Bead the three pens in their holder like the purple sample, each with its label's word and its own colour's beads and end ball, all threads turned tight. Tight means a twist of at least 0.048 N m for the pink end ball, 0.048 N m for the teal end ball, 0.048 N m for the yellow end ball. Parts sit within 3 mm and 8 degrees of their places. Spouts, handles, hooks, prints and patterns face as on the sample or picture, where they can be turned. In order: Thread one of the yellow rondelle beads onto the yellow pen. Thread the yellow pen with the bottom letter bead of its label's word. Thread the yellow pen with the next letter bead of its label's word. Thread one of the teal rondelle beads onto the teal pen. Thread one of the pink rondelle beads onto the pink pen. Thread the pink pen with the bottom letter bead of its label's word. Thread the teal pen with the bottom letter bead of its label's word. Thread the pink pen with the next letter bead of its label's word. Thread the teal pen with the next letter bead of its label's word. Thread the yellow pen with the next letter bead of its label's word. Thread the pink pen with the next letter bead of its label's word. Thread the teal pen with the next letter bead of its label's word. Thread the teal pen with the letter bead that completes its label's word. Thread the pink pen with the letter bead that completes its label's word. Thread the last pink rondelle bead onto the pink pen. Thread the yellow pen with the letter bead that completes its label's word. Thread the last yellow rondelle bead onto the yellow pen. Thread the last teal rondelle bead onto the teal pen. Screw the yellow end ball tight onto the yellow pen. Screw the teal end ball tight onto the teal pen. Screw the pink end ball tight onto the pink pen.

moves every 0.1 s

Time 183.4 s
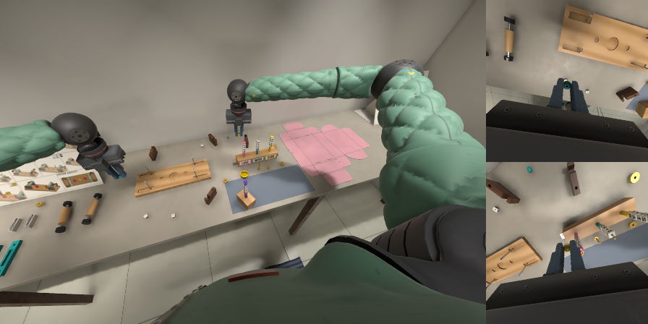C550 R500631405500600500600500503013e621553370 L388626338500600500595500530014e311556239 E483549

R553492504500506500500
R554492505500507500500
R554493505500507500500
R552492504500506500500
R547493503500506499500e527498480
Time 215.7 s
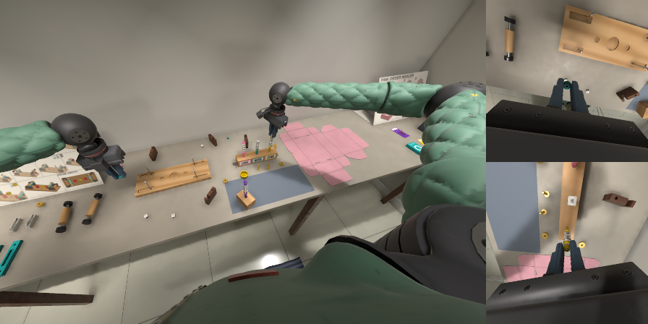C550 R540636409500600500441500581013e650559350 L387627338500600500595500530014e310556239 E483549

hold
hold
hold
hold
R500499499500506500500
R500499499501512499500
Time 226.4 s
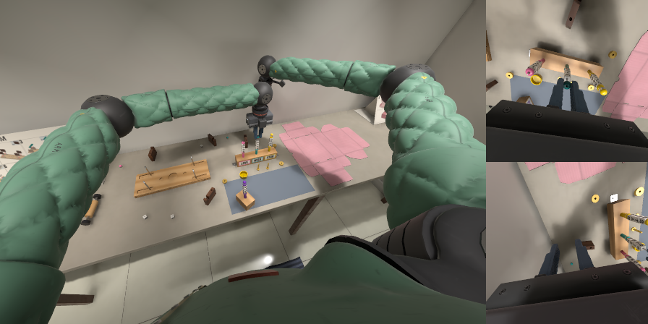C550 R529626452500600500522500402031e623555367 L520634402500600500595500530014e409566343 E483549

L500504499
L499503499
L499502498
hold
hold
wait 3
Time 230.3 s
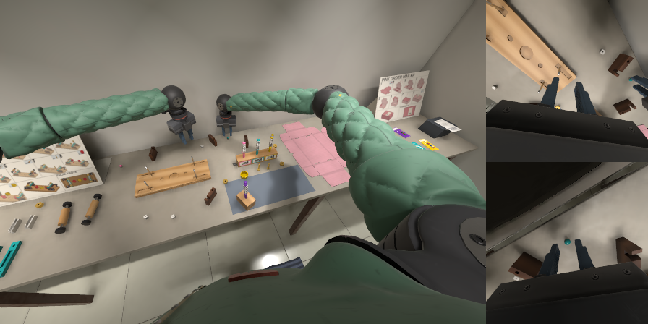C550 R478669447500600500600500503031e581575380 L433635396500600500560499580031e347564306 E483549

R500502499500500500500 L446506494500490500500e479504477
L446506495500491500500
L447505496500491500500
L446506495500491500500
L447506495500491500500e486503480
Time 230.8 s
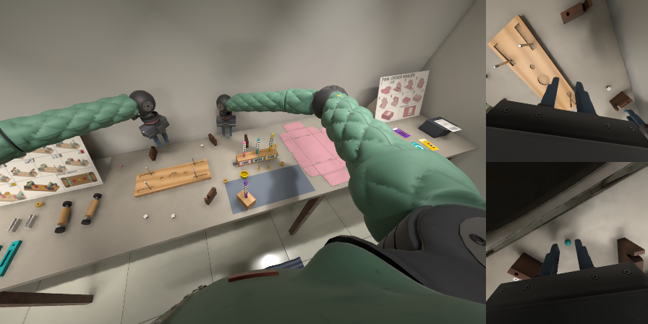C550 R479669447500600500600500503031e581576380 L403639394501600500546499589031e334565290 E483549

L448506496500491501500
L447505496500491501500
L448506495500492500500
L446506495500491500500e492503486
L447506495500491500500
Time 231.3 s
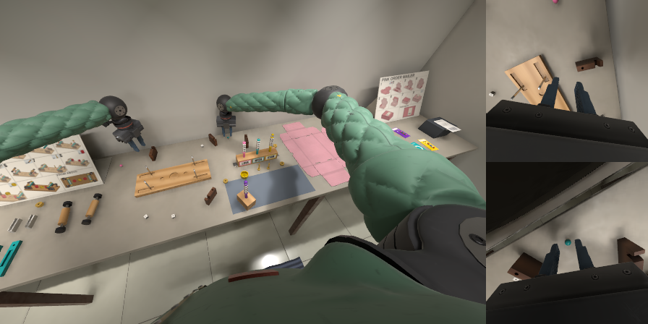C550 R479669447500600500600500503031e581576380 L374643392501600500530500595031e326565277 E483549

L449505496500492500500
L447507495500491501500
L450509496500491501500e498505495
L454518496500490500500e500507498
L459528497500489500500
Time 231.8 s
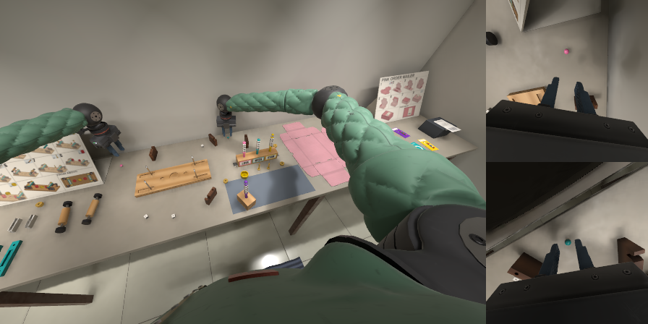C550 R479669448500600500600500503031e581576381 L346651390501600500512500599031e321567268 E483549

L472536497500489501500
L484540498501490501500
L493534499501493501500
L499522499500496501500
L501510499500498500500e507506512
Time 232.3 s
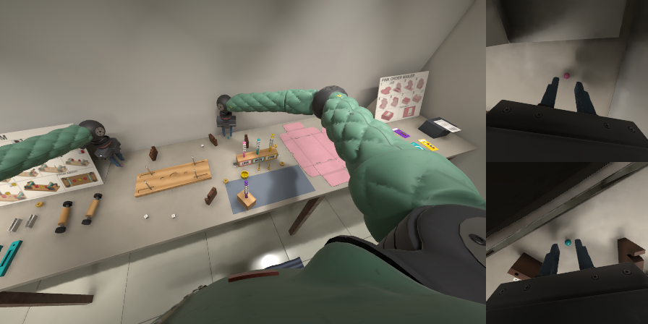C550 R479669447500600500600500503031e582576380 L339669389500600500498500600031e323575268 E483549

Le506504512
hold
hold
hold
L502498500
R502499499 L503498500
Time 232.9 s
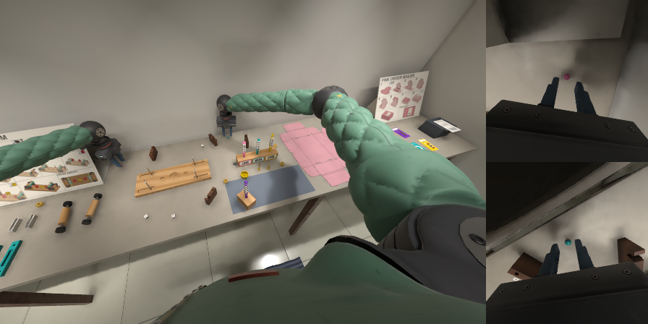C550 R479669447500600500600500503031e581576381 L339669390501600500498500600031e323575269 E483549

R504499499 L504498501
hold
hold
hold
hold
hold
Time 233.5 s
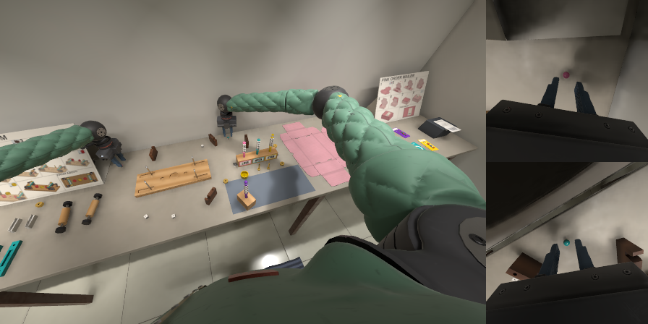C550 R480669447500600500600500503031e582576380 L340669390501600500498500600031e323575269 E483549

hold
hold
hold
L501497498
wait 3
R501505500 L496502498
R501510500 L492506497
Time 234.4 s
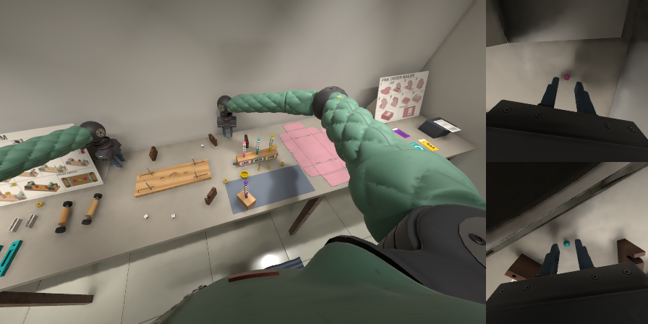C550 R479671448500600500600500503031e581576380 L338670389501600500498500600031e323575269 E483549

R501512499 L494511497
R501510499 L498512499
R501505499 L501507499
hold
R501498499
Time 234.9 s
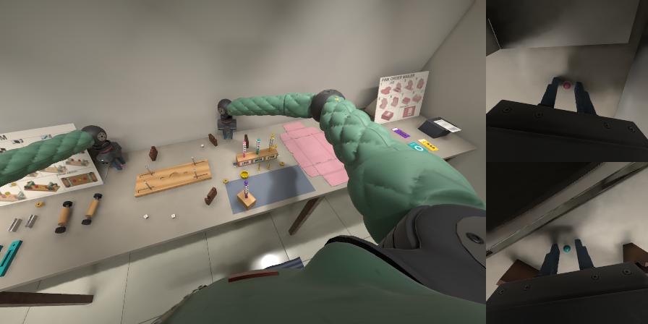C550 R480675447500600500600500503031e581579380 L337675389501600500498500600031e324577268 E483549

hold
R501499499500500500478 L501498500500500501477
hold
hold
L501498499
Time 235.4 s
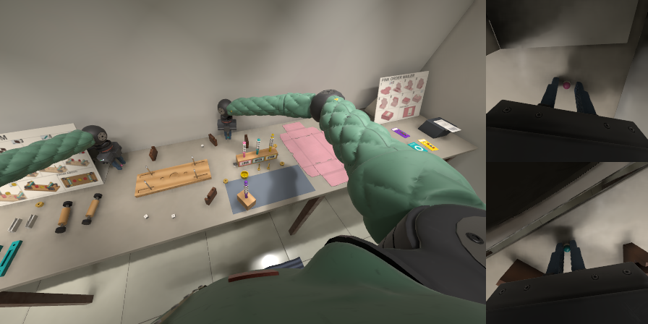C550 R479675447500600500600500503013e580579380 L337675389500600500498500600031e324577269 E483549

hold
hold
hold
R501498500500500500490
R501493500 L501492499
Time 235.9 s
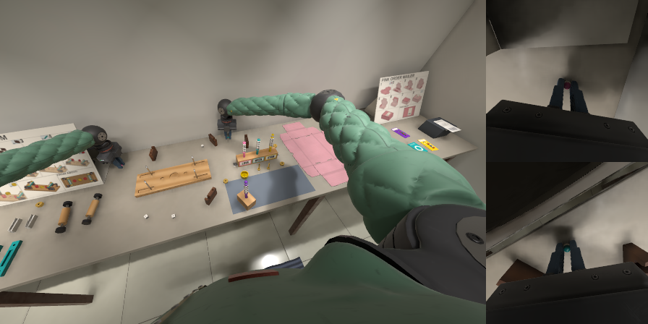C550 R479675448501600500600499503013e580579380 L337675389500600500498500600013e324577269 E483549

R501483499 L501482499
R501470499 L501468499500501500500e501491506
R501457499 L501456499500504500500e499483503
R504451496 L506450498500507500500
R509448491 L515449497500508500500
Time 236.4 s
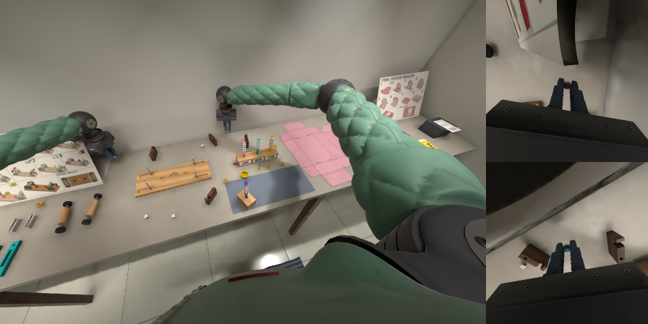C550 R480655446500600500600500503013e585570381 L339655389500600501505499600013e321569266 E483549

R518455482500501500500 L529459495500509500500
R527466472e530484495 L543472493500509500500e504494510
R533477467e535488492 L552485491499509500500e506498513
R536480464499501500500e538492489 L555489491499509500500e507501515
R536482462e538494487 L554491491500508500500e508500518
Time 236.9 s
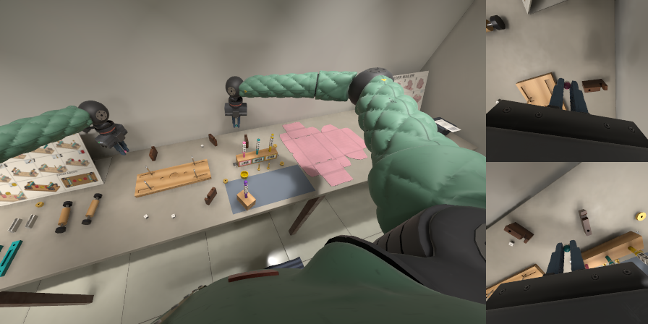C550 R495639431500600501600500501013e606560376 L363643385499600500522500598013e320565267 E483549

R536483462499501500500e538494485 L554491491500508500500
R536482462e536495484 L555491491500509499500
R535482463499501500500e535494483 L553490491500509499500
R536482462 L555490491500509500500
R535484464499501500500 L555491490499509500500
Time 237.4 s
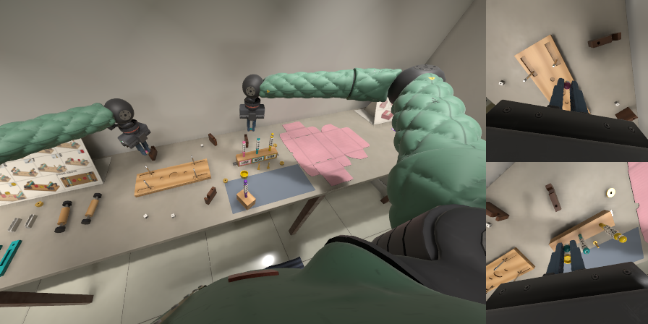C550 R514629411500600500600500500013e629555365 L392638381500600501538500592013e323563274 E483549

R528487471 L554489491499509500500e515501527
R519495479 L555491491500510500500e516500528
R510499488 L552492491500509499500e517500528
L552492491500509499500e519503529
L553491491500510500500e521503531
